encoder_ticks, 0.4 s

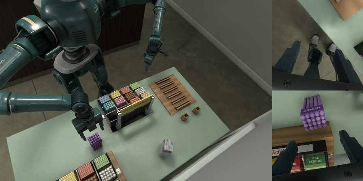R joints 113 69 -123 119 -103 70 70, 429 -327 208, 23 -8 -97, 32 95 0, 76. L joints 90 59 -113 119 79 -70 75, 373 245 121, -1 0 -100, 21 -98 0, 60. Torso joints 489. Base. Camera 668 -465 957, -24 49 -83, 81 58 10
3332,2834,643,3407,880,2849,2850,76,3070,2714,761,3401,2942,1249,2897,60,489,0,0,2048

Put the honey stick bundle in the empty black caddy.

3276,2830,627,3392,828,2798,2863,76,3070,2714,761,3401,2942,1249,2897,60,489,0,0,2048
